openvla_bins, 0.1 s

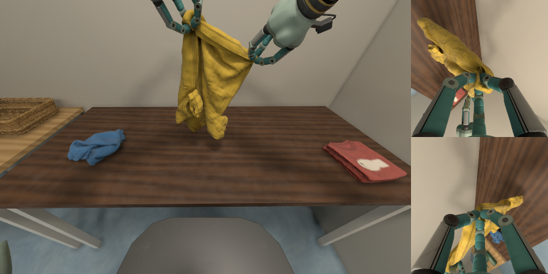R 147 -231 389, -26 4 96, -39 91 -15, 1, tips 0 -7 146, 7 5 148, -7 6 146. L -44 -291 348, 32 9 94, -37 -90 21, 4, tips 0 7 147, 8 -7 146, -10 -8 146. Base. Head 0 40. Camera 1293, 0 -76 -65

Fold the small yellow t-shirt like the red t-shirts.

118 135 136 132 125 131 81 128 128 128 128 128 128 128 128 128 125 128 127 128 127 125 76 128 128 128 128 128 128 128 128 128 128 128 128 128 128
